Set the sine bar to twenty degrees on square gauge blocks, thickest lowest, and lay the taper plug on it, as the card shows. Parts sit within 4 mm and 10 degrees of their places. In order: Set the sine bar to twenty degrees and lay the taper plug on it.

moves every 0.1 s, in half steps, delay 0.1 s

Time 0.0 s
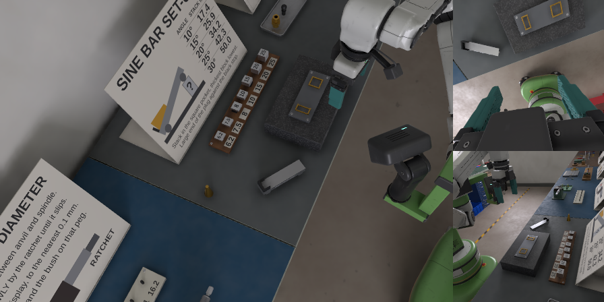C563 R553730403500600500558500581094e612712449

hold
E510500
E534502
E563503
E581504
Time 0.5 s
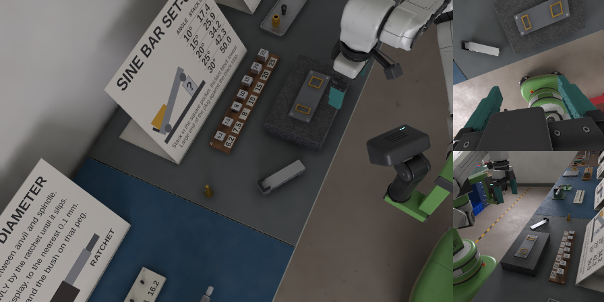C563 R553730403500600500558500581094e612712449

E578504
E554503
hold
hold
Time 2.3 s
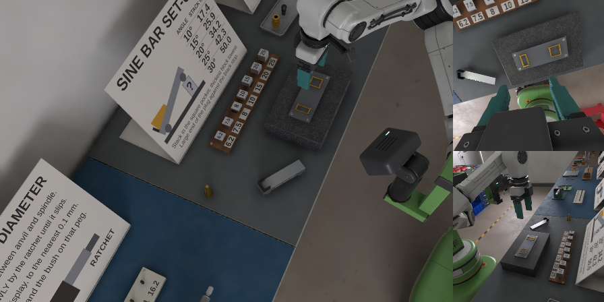C563 R533746427501600500553500585063e606722453

R439548575501494501500e473516499
R439548575501494501495e470514496
R439548575501494501500e460526498
R438550573501494501495e452536498
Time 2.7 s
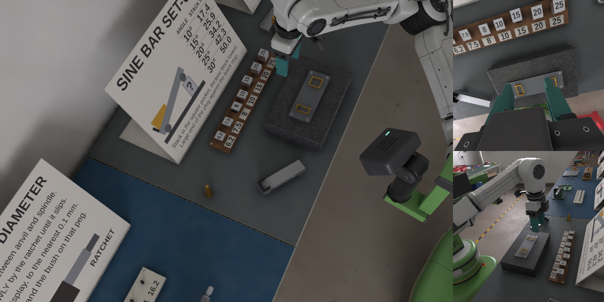C563 R520756443501600500549500587051e599727453

R439552572501494501500e452540495
R442556569501494501493e449538492
R447560560501494501500e456536491
R458558549501496501500
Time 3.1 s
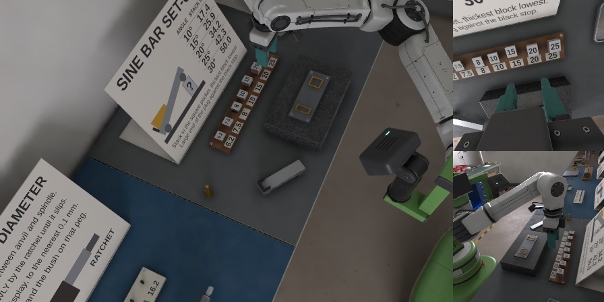C563 R508767458501600500545500589039e588735451

R475548529
R490534513501498501500
R497516503
R500504500501500501497
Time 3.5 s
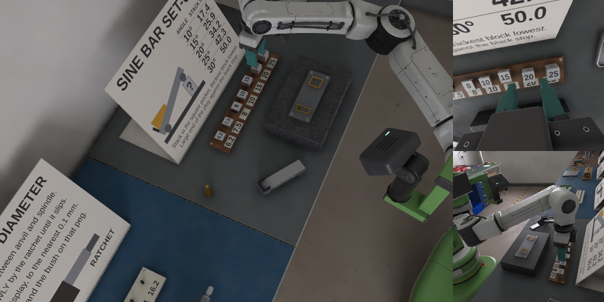C563 R503777463501600500543500590039e585740451

hold
hold
hold
hold
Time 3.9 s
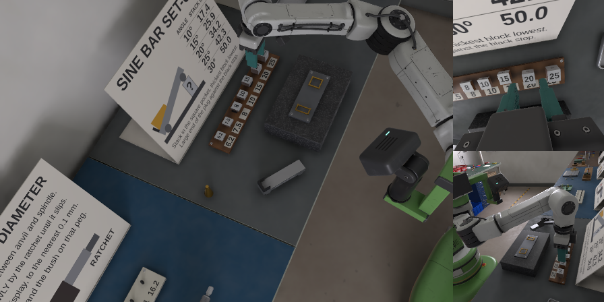C563 R503777463500600501544499590036e586740452

hold
R500512500
R500526500500500500496
R500542500
R500546500
R500540500
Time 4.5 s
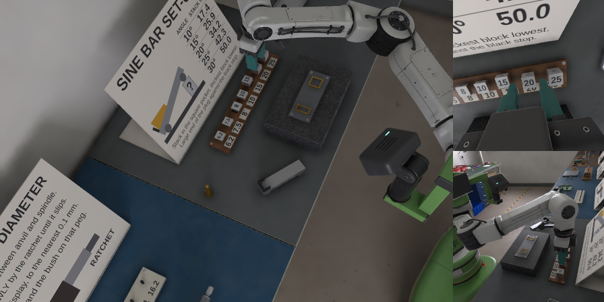C563 R503783463500600501544499590035e587744453

R500526500
R500512500
Re503494500
hold
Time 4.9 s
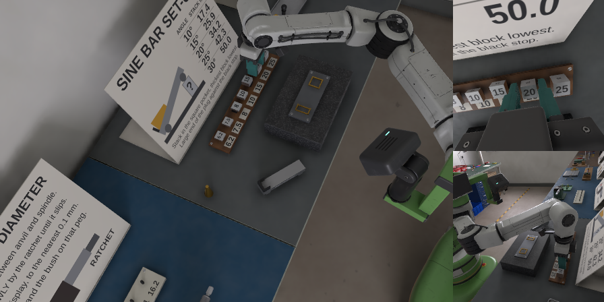C563 R503788463500600501544499590032e587746454

hold
hold
R500498500500500500468
hold
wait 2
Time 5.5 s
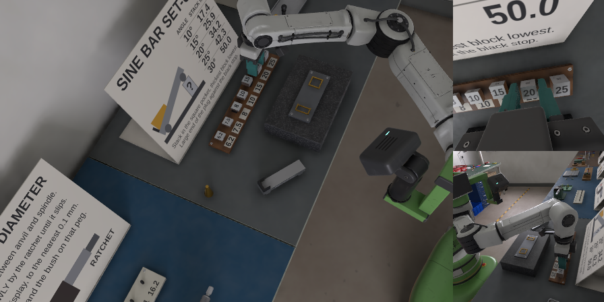C563 R503788463500600500544500590032e587745454

hold
hold
hold
hold
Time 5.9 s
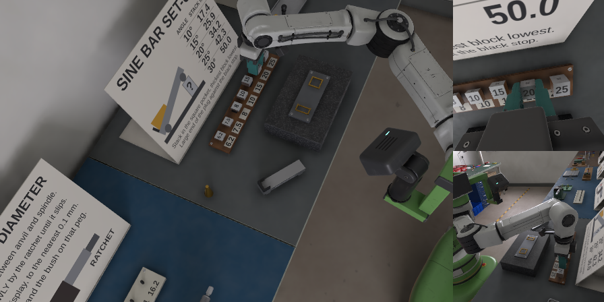C563 R503788463500600500544500590023e587745454

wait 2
R500490500
R503476500
R513456493
R527442487e523466502
R552448475e555444509
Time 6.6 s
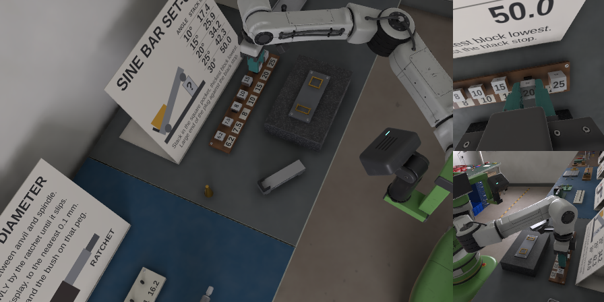C563 R505782462500600501544499590023e589741454

R573462465e578448517
R587480459e589470523
R590490456e587488523
R591494455e587488517
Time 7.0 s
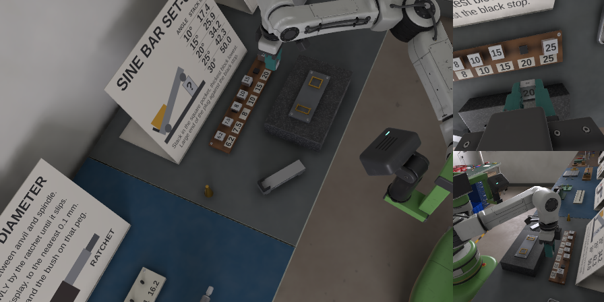C563 R520775455499600501544499590023e607734458

R588494455e582490513
R581496459497500500500e575490509
R570496465e565492505
R552496475
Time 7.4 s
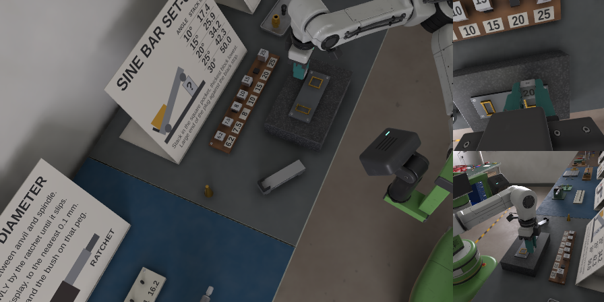C563 R537774446499600501544500590023e623731460

R532498484
R515498493
R506500497
R501500499
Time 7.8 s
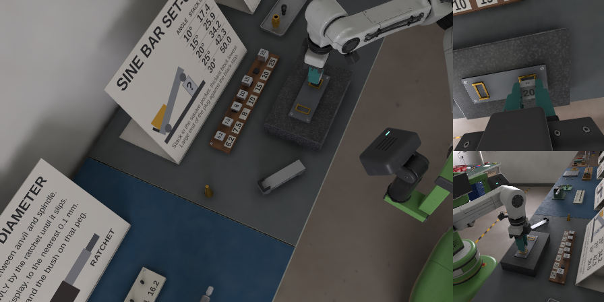C563 R543774444499600500544500590023e626731460

hold
hold
R501506499
R500512497
R500516500
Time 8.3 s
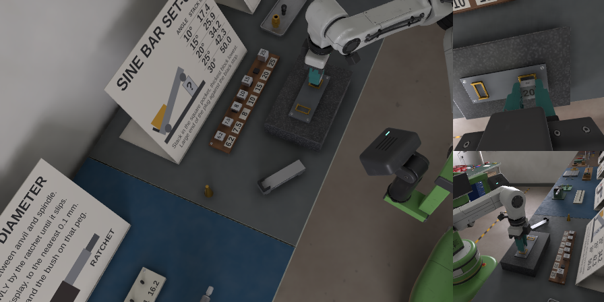C563 R543775443499600500544500590023e627732460

R500514500
R500510500
R500506500
R500504500
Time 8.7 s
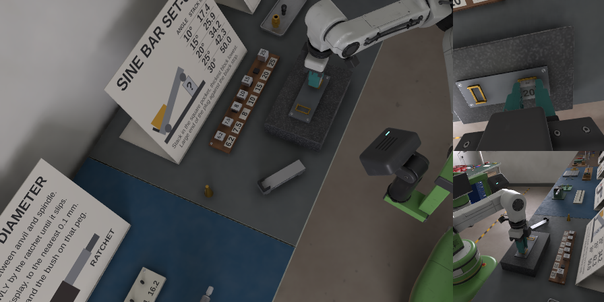C563 R543778443499600500544500590023e627734461

hold
hold
R501500499500500500513
hold
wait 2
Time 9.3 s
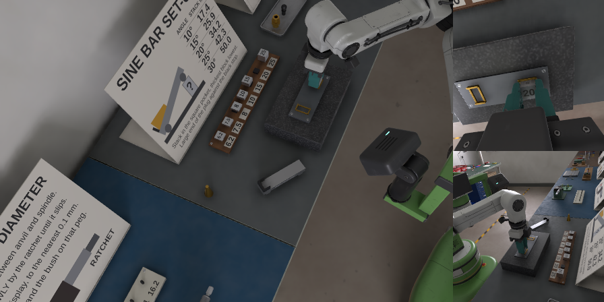C563 R543778443500600500544500590032e627734461

hold
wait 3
R497486500
R490474499
R462468491
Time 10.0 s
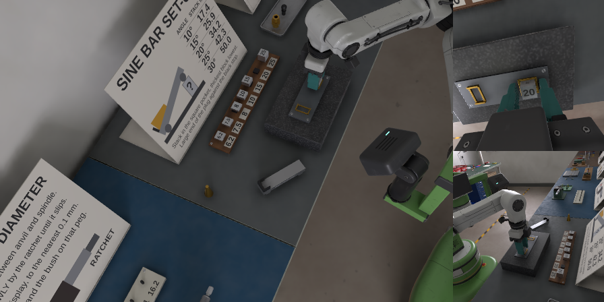C563 R543777443500600500544500590036e627733461

R430470486
R405482480e405482480
R394494478e396488475
R389502476
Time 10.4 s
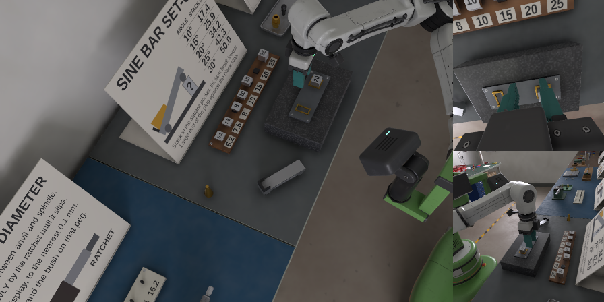C563 R531772441500600500544500590036e613730458

R389504476
R389508476500502500500
R389510476
R398518479e404514449
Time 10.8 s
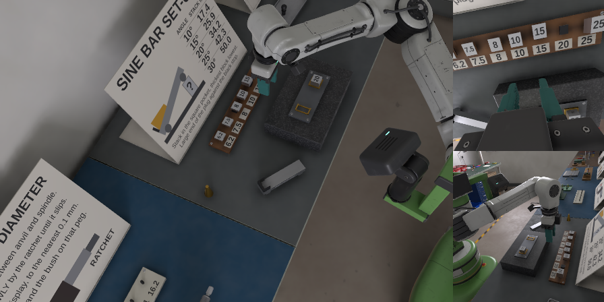C563 R505773435501600499544500590036e585732448

R412524482e420516453
R443530490e450518471
R473530496
R493518502
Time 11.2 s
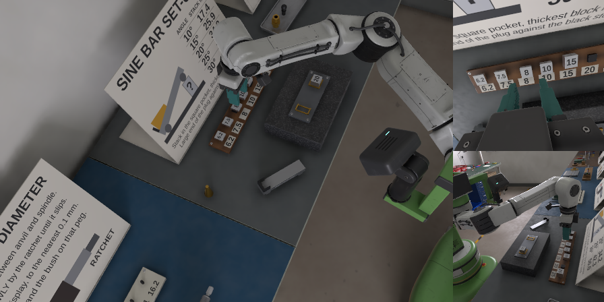C563 R489778432501600500544500590036e573735441

hold
R500500500
hold
hold
R501512501
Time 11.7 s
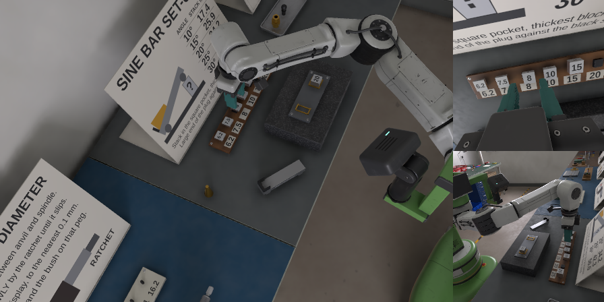C563 R489780432500600500544500590036e573736441

R501524501500500500496
R500538500
R500542500
R500536500
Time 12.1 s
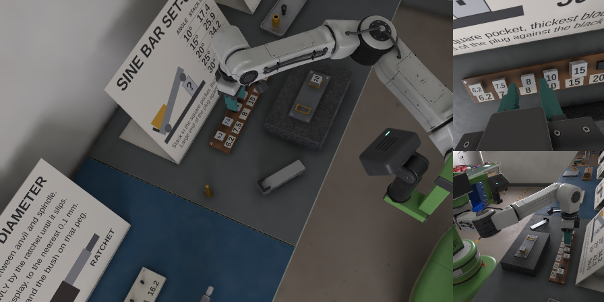C563 R489785432500600500544500590036e573740443

R500522500
R500510500
R500502500
hold
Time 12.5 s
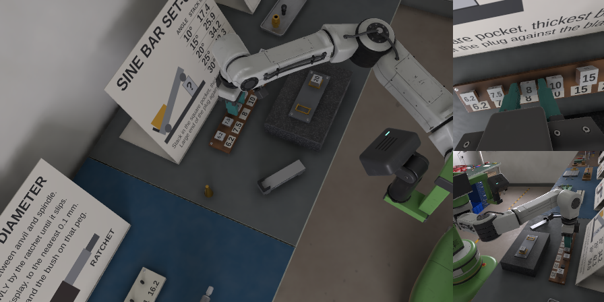C563 R489790432500600500544500590032e573741444

hold
hold
hold
R500500500500500500468
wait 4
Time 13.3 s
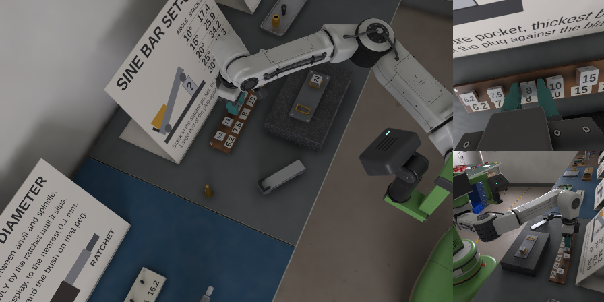C563 R489790432500600500544500590023e573741444

hold
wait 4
R500486500
R506470500e506478497
R528452505e526466508
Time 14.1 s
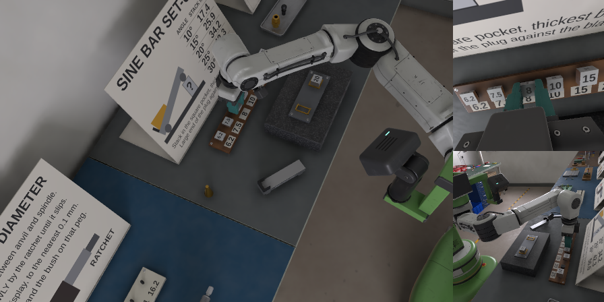C563 R488789432500600500544500590023e573741444

R557444513
R585452518
R601464520
R609476522e603478544
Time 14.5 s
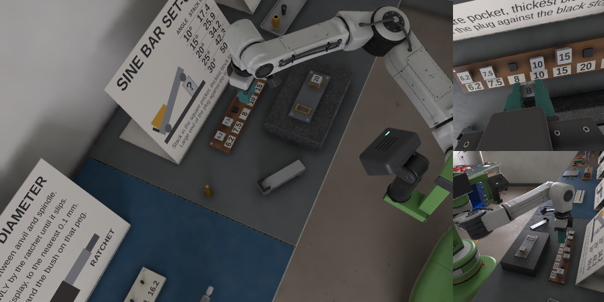C563 R499779434500600500544500590023e583734448

R611480521e607480536
R613482521e607484531
R612484522e606490525
R605484521499498499500e602492518
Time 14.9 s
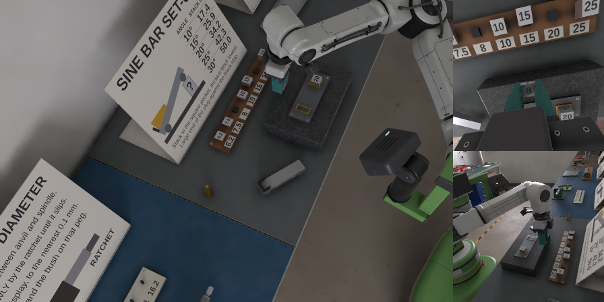C563 R525774439500600500544500590023e611730458

R594486518
R571488513
R545492508
R521496504
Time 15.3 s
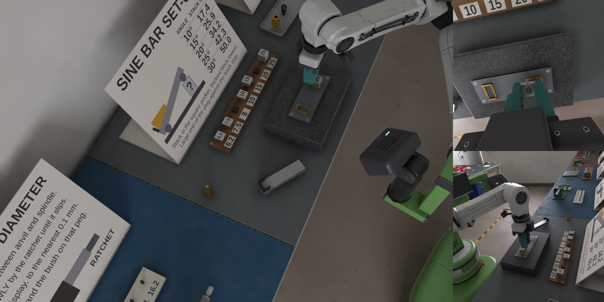C563 R542772443500600500544500590023e626730459

hold
hold
hold
R500506500
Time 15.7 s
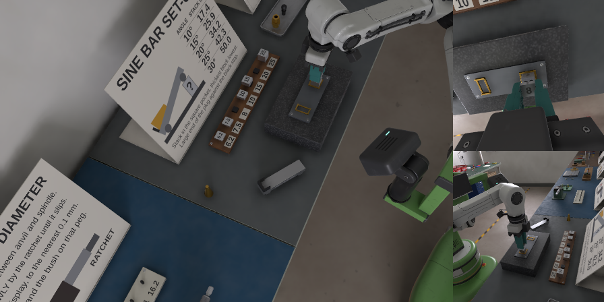C563 R544771443500600500544500590023e626730459

R500512500
R500514503
R500510503
R500510500
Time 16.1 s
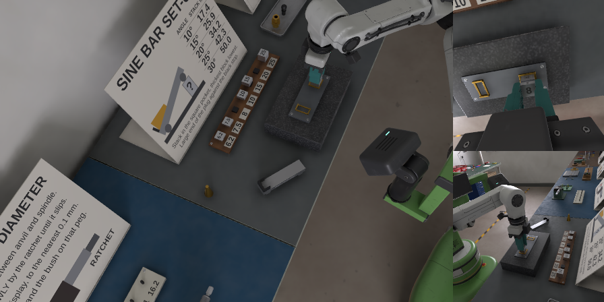C563 R544774443500600499544500590023e626731460

R501508499
hold
R500500500
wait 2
R500500500500500500513
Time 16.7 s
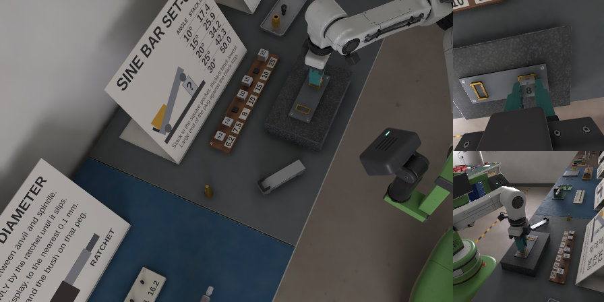C563 R544775443500600500544500590023e626732460

hold
hold
hold
hold
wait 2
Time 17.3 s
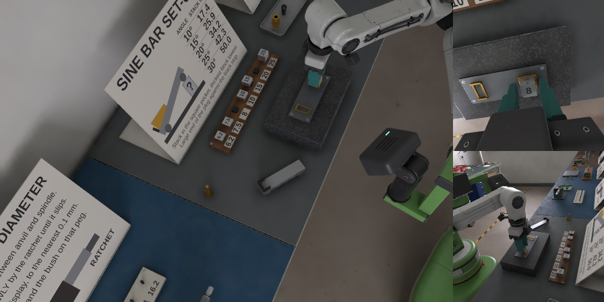C563 R544775443500600500544500590036e626732460

hold
R499488499
R494478494
R471474483
R444478471e440478487
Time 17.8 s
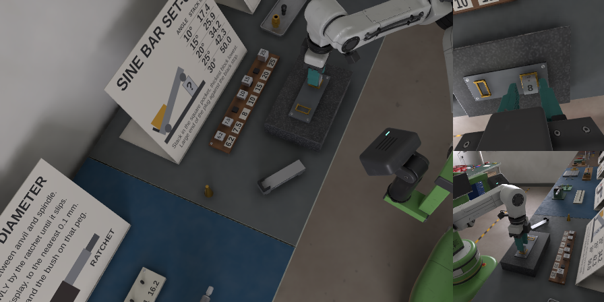C563 R541772442500600499544500590036e624730459

R422490460e419480483
R412502456
R409510453
R407514452
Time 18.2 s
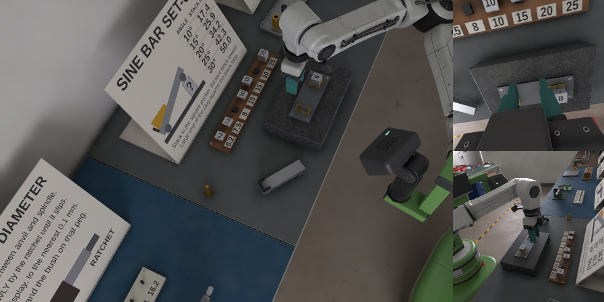C563 R524771433501600499544500590036e605728455

R407516452501500501500
R407516452e409504462
R410516452e413506458
R409516453e412512453
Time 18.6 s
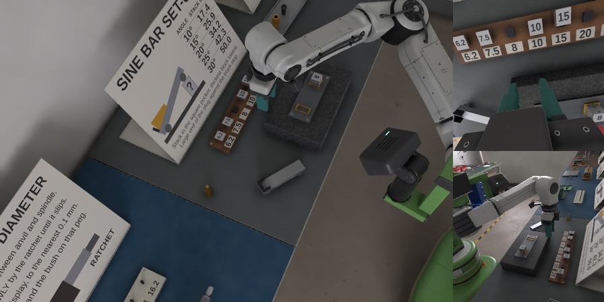C563 R504775423501600500544500590036e585729448

R407518452e411516448
R409516453e413516441
R414516456e423518439
R424512463e434516442
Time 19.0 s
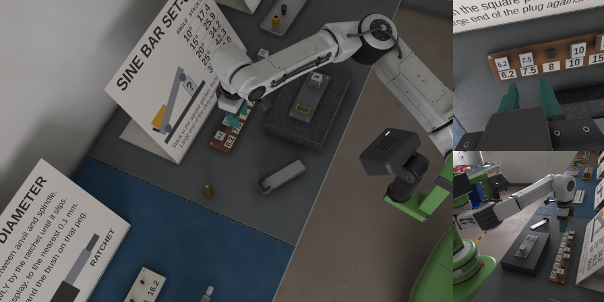C563 R486778413501600500544500590036e567733435

R446508473
R466506484
hold
R496500499
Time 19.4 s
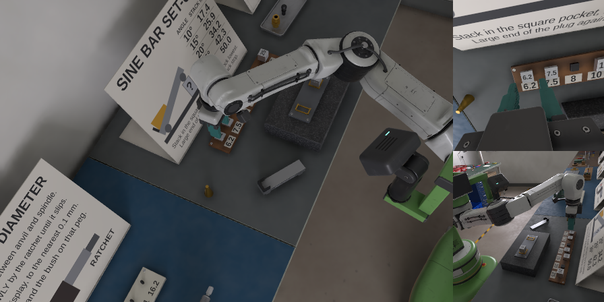C563 R477780409500600500544500590036e560735428

hold
hold
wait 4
R500510500
R500522500500500500497
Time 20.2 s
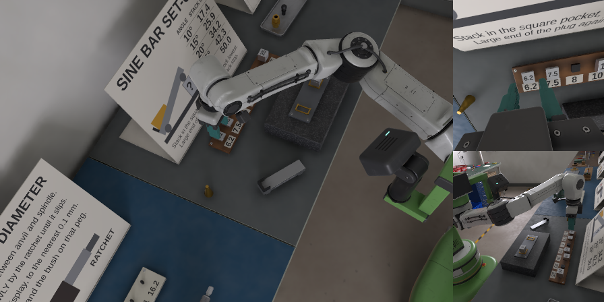C563 R477780409500600500544500590036e560735429

R499536501
R499540501
R500536500
R500522500
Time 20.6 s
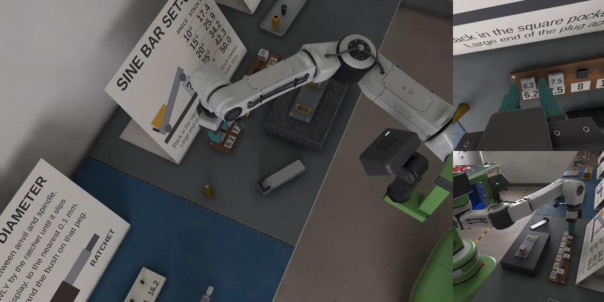C563 R477788409500600500544500590033e560739430

R500510500
hold
hold
R500498500500500500467
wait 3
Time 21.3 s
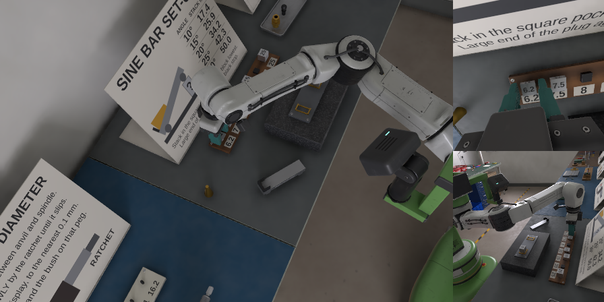C563 R477789409500600500544500590033e560740431

hold
hold
hold
hold
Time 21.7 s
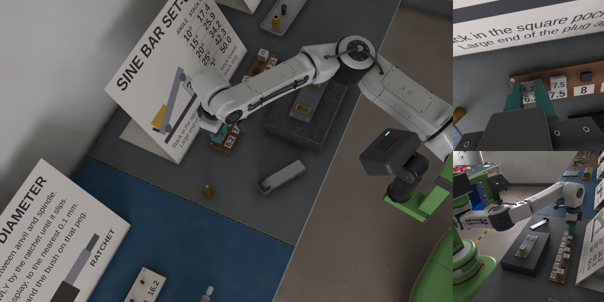C563 R477789409500600500544500590023e560740431

R501488501
R504472501e501480496
R521452510e517468508
R541444521e537464525
R567448534e559466546
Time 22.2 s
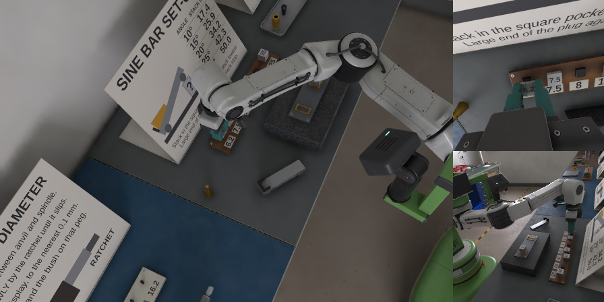C563 R480782411500600500544500590023e564735433

R584460542e576470557
R593472548e586476561
R596480548e589482558
R597484549e593486554
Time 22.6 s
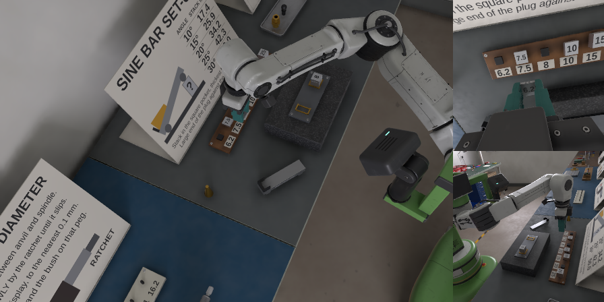C563 R497775420499600500544500590023e581729445

R598486551e594488547
R598488548e597492541
R598488548e597494535
R597488549e599496529
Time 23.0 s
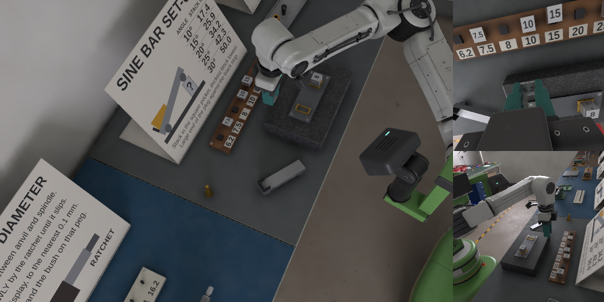C563 R517772430499600500544500590023e602728454

R597488549e599498524
R591488547e594500518
R580488541
R558492529
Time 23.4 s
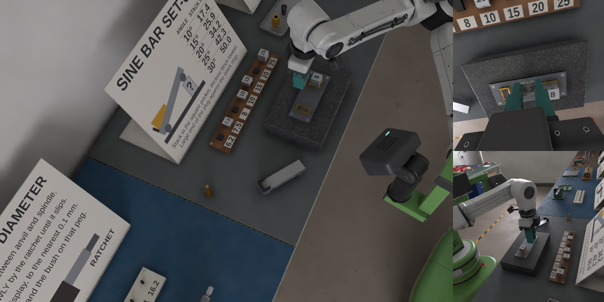C563 R537770440499600500544500590023e621727458

R537496519
R517498508
R506498503
hold
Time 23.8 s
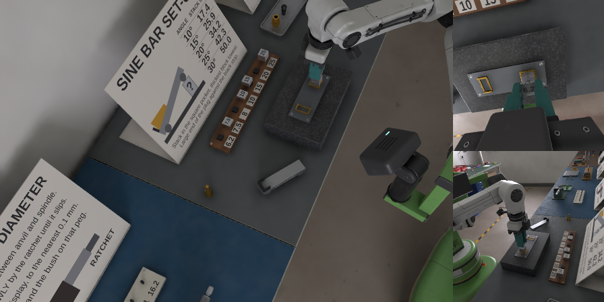C563 R544769443500600500544500590023e626728459

hold
R500500500
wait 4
R501506499
R500512497
R499514499
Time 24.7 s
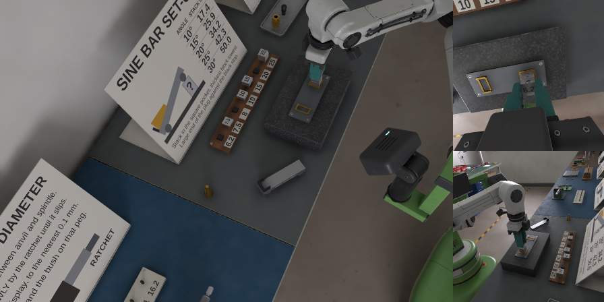C563 R544770443500600500544500590023e626729459

R500512500
R500510500
R500508500
hold
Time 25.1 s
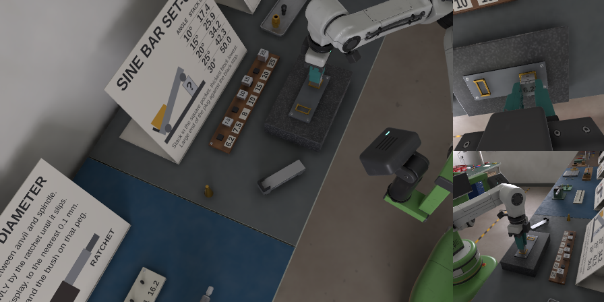C563 R543773443500600500544500590023e626730460

hold
R500502500500500500513
hold
hold
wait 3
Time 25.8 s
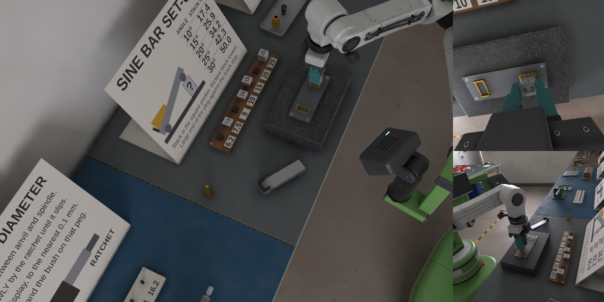C563 R543773443500600500544500590036e626730460

hold
hold
R501488499
R498478493500498500503
R488474472500488500500
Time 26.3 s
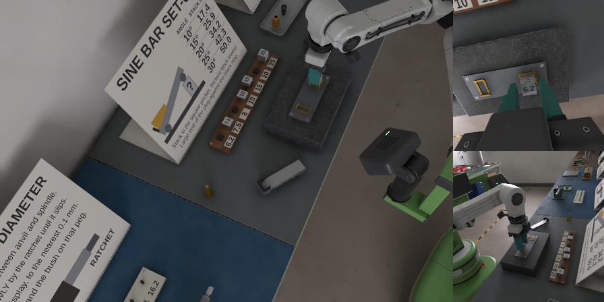C563 R544772443500600500544500590036e626730460

R476480447500476500505e464482491
R469492423500466500500e453488491
R463504411500462500500e439496491
R462514407500460500500e432504490
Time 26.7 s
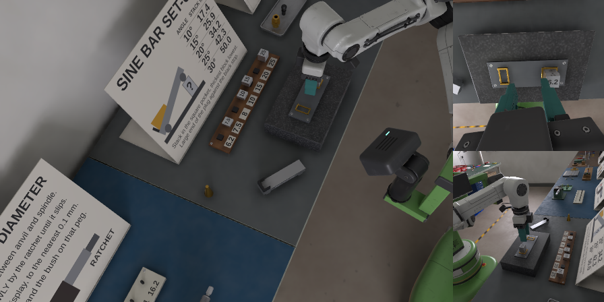C563 R537769428500600500523500597041e616727457

R462518407500460500504e429504487
R465520407500460500500
R463518406500462500500
R462520407500462500500
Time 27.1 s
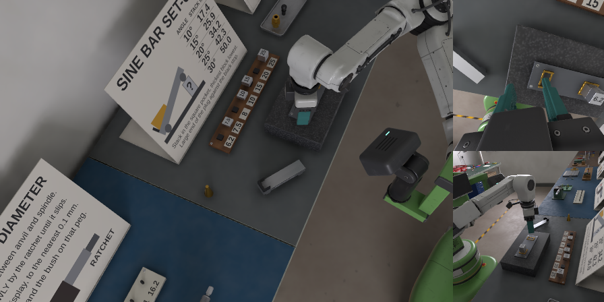C563 R530773409500600501494499600045e601728454

R462520407499460501505
R463520409499460501500e423510467
R465518410500462500500e423508462
R466516417500464500500e427508460
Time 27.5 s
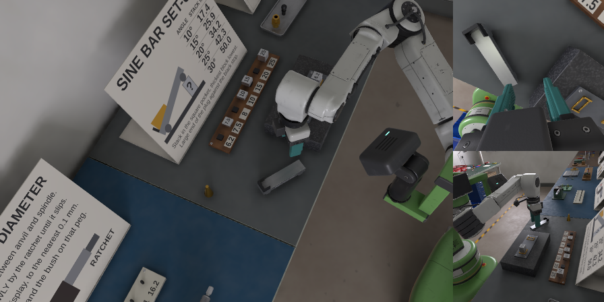C563 R522777390500600501466499594050e584731447

R471516427500468500500e437512464
R478512448499478501500e457510472
R487508468499486501503
R494502486
